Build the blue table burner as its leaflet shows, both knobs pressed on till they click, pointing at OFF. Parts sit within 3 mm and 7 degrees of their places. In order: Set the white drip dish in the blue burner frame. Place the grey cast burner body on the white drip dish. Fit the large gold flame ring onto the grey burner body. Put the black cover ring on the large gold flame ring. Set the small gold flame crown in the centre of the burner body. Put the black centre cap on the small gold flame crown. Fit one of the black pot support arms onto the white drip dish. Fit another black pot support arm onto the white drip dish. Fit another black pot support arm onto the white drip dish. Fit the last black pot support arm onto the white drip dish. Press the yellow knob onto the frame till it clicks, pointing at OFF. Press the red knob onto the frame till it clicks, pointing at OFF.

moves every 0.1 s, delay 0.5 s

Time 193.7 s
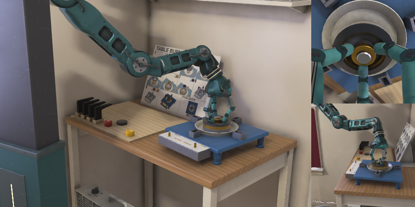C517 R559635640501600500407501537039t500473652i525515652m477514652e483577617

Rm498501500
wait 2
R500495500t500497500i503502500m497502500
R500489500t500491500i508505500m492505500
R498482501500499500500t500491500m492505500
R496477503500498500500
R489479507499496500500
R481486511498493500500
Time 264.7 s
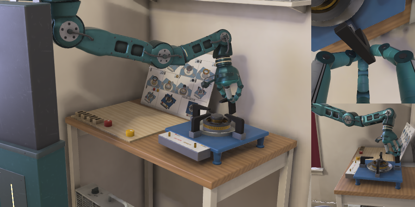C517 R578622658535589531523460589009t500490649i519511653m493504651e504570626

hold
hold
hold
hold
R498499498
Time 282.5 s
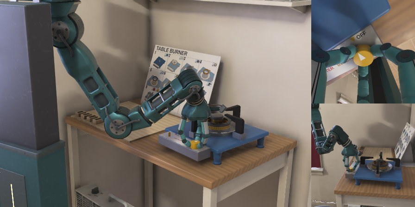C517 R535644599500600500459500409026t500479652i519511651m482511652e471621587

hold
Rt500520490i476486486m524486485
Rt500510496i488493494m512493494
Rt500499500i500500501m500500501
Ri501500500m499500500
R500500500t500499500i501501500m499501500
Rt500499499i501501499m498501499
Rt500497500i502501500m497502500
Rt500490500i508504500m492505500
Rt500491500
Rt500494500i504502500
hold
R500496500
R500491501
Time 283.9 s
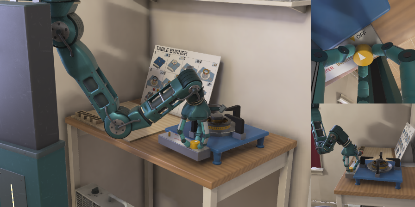C517 R535644599500600500459500409034t500475652i523513652m478513652e471621587

R499484501
R498478501501502499500
R493477502504505495500
R486482504507509491500
R475489511508509490500
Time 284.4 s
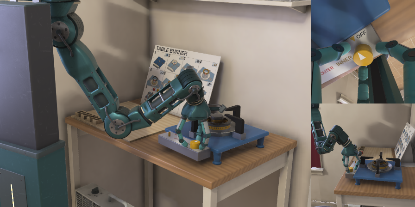C517 R535643599500600500459500409049t500467652i528516652m472516652e472620587

R464494522507505491500
R458499533502498496500
R457503539497492502500
R460506543496489504500
R462508545497489504500
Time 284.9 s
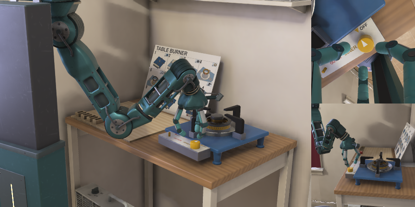C517 R531633601509599506451510413049t500467652i528516652m472516652e467623586

R462508545498490503500i501500500
R461508546499490503500
R462508546499490503500
R462508546498490503500
R463508545498490502500
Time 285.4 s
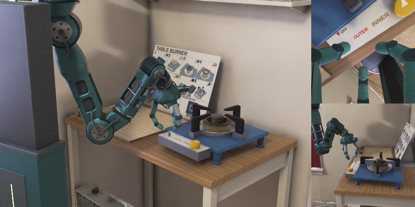C517 R510633620512599507459512409049t500467652i528516652m472516652e452628593

R462508545499490502500
R462508545500490502500
R461508546500490502500
R462508546499490502500
R462508546499490502500
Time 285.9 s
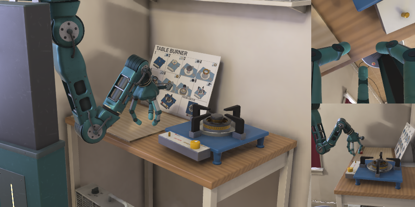C517 R492637641506600505474506404049t500467652i528516652m472516652e445629598

R463508544499491502500
R464507542500492502500
R468507537500493501500
R473506530500494501500
R481505521500496501500
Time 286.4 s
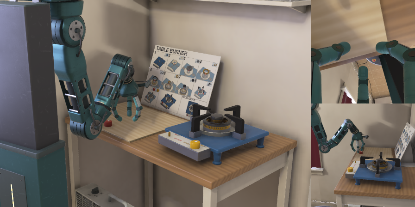C517 R470642667502600502493502400049t500467652i528516652m472516652e441629608

R488503513500497501500
R494501507
hold
R500500500500500500500
hold
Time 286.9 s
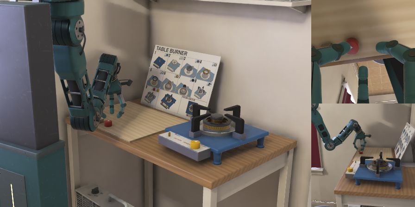C517 R453646686500600500507500400049t500467652i528516652m472516652e438626617

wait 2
R501505500
R501511500
R500518499
R500520500
R500517500501500499500
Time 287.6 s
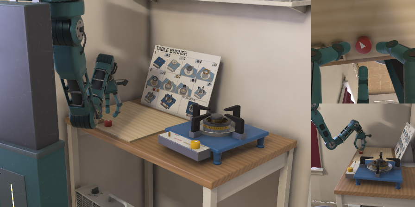C517 R450646689500600500509500400049t500467652i528516652m472516652e438626618

R500511500
R500505500
R500502500
hold
hold
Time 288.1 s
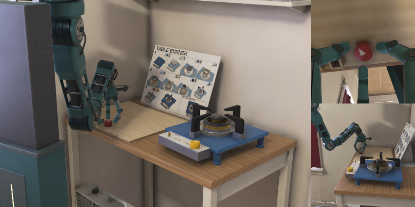C517 R450654689500600500508500400049t500467652i528516652m472516652e437627615

Rt500502500i498499500m502499500
Rt500508500i494496500m506496500
Rt500511500i490495500m509495500
Rt500512500i490494500m510494500
Rt500511500i490494500m510494500
Rt500503498i496498498m504498498
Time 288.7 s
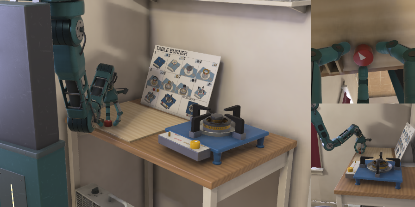C517 R450656689501600500509500400049t500467652i528516652m472516652e437627613

Rt500510494i486492492m514492492
Rt500518489i477486484m523487484
Rt500520490i475486484m525486484
Rt500519490m524486485
R500499500
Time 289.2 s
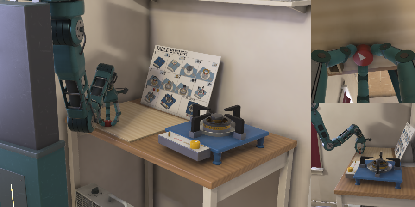C517 R450656689501600501509501400029t500478654i520512654m480512653e437627613

R500495500
R500489500
R502482498
R506477495500501501500
R513479487499504501500
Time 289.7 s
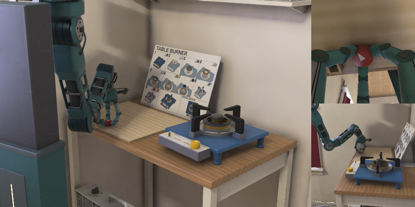C517 R450656689501600500509500400026t500479651i519511651m481511651e437627613

R521484479499506501500
R530488471499507500500
R537489465499508500500
R541490461499509499500
R542490460500509499500
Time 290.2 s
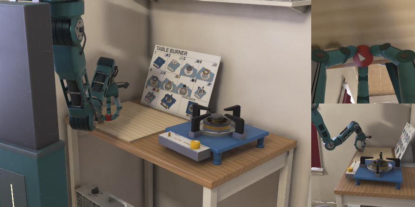C517 R453647686500600500506500400026t500479651i519511651m481511651e438627616

R542491459500509499500
R543492459499509499500
R543492459499510498500
R543491460499510498500
R542491460500509498500
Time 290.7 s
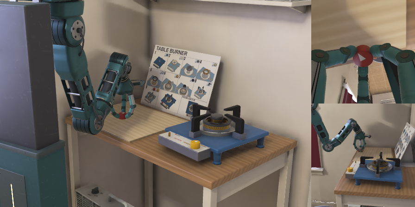C517 R472641668500600501491501400026t500479651i519511651m481511651e443628609

R542492459500509498500
R540494460500509498500
R537496462499508499500
R531501468499506501500
R524505474499505502500
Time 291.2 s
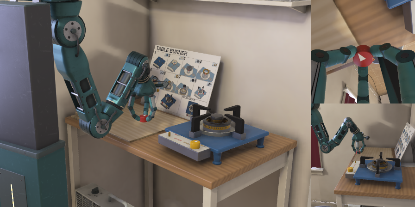C517 R494637647502600501475501403026t500479651i519511651m481511651e451627604

R514507483500504502500
R507506490500502501500
R502504496500501501500
hold
hold
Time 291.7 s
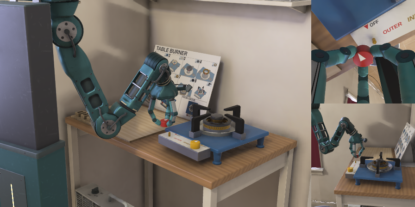C517 R511636630502600500463501407026t500479651i519511651m481511651e459626599

hold
R501501501
R501502501
R500504500
R500505500500499500500
R500506500
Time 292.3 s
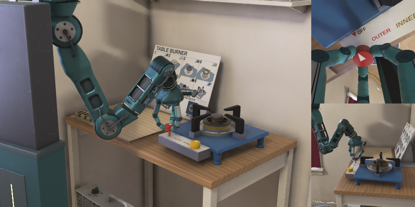C517 R513638626500600500460500408026t500479651i519511651m481511651e460626597

R500506500
R500506500
R500506500
R500508501
R500506501
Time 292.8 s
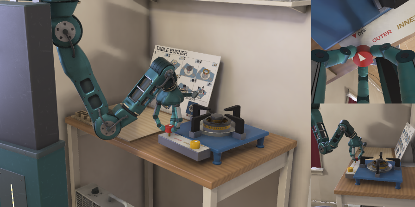C517 R514640626500600500461500408026t500479651i519511651m481511651e459626597

R500505500
R500505500
R500506501
R500508501
R500509500
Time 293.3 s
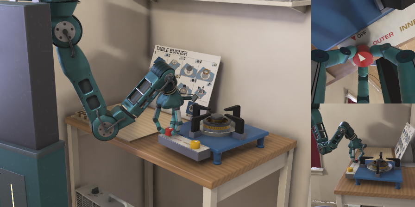C517 R514643626500600500461500408026t500480651i519511651m481511651e457627596

R500511500t500517492i477486486
R500511501
Rt500518491
R501510501499500501500
hold
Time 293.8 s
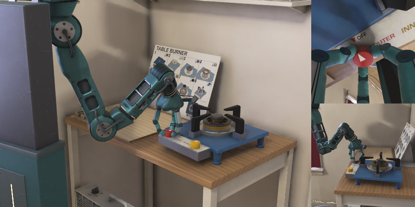C517 R514644626501600501461501408026t500480651i519511651m481511651e456627596

hold
R500507501
R500503501
R500500501
R500497501
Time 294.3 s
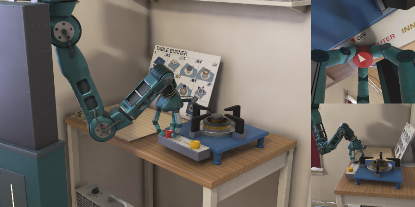C517 R514644626501600501461501408026t500480651i518511650m481511651e456627596

R500497501
hold
hold
R499500500
hold
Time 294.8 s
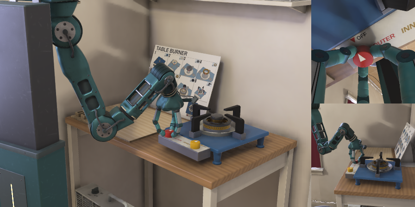C517 R514644626500600500461500408026t500480651i519511651m481511651e457627596

hold
hold
hold
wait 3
Rt500513494i483490491m517490491
Rt500504499i495497498m505497498
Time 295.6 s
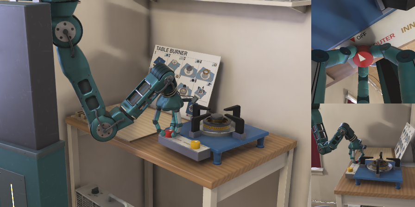C517 R514644626500600500461500408028t500479652i520511651m480511651e456627596

Rt500499500i501500500m499500500
Rt500499500
Rt500498500i501501500m499501500
Ri501501500m498501500
Rt500493500i505503500m494503500
Rt500491500i509505500m493504500
Ri507504501m494504501
Rt500495501
R501499500
R501494500
R501487500
R501480499500501499500
R502476496501503498500
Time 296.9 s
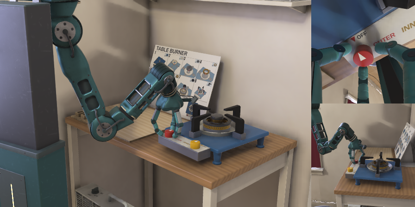C517 R513644626500600500461500408047t500468652i528516652m473516652e456627596

R506476488503508496500
R510477479503512493500
R514477467501516491500
R517476459499518490500
R520476454497518489500
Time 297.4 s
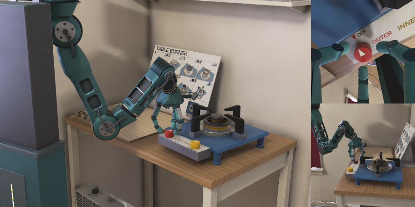C517 R514638625501600500460501408050t500466653i529517652m471517652e460625597

R521476454497518490500
R520477457497517491500
R517479462497515492500
R513482469497512493500
R509485476498509495500
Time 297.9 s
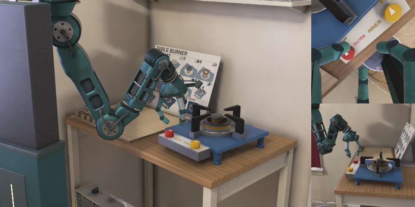C517 R520627613514599501441510420050t500466653i529517652m471517652e463625593

R505490484498506498500
R503494490498504499500
hold
R500499499
hold
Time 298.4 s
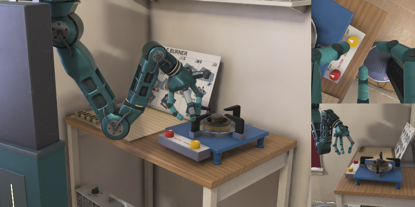C517 R530614590529595490422518439050t500466653i529517652m471517652e471621586

hold
hold
hold
hold
hold
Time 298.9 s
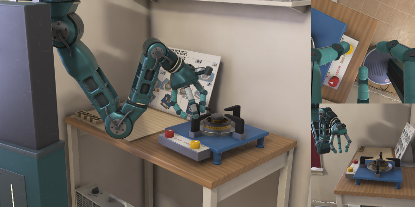C517 R531612586530595487420518443050t500466653i529517652m471517652e472620586

hold
hold
hold
hold
hold
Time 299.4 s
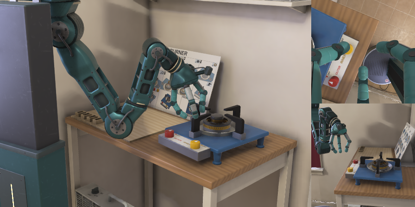C517 R531612586530594487420518443050t500466653i529517652m471517652e472620586

hold
hold
hold
hold
hold
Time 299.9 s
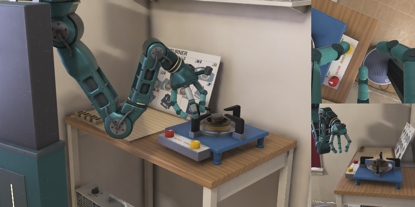C517 R531612586530594487420518443050t500466653i529517652m471517652e472620586

done
